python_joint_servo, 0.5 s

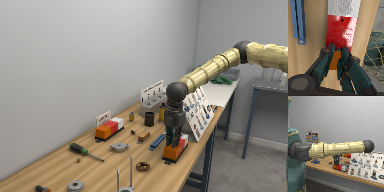R joints 90 55 71 123 79 74 169, 590 -214 936, 0 0 -100, -98 17 0, 17. Torso joints 771. Camera 284 647 1435, 45 -84 -31, -88 -48 3
arm.servo_j([1.571, 0.967, 1.234, 2.149, 1.381, 1.291, 2.955])
arm.gripper.move(0.017)
torso.move(0.771)

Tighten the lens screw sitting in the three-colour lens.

arm.servo_j([1.599, 0.982, 1.196, 2.180, 1.378, 1.275, 2.116])
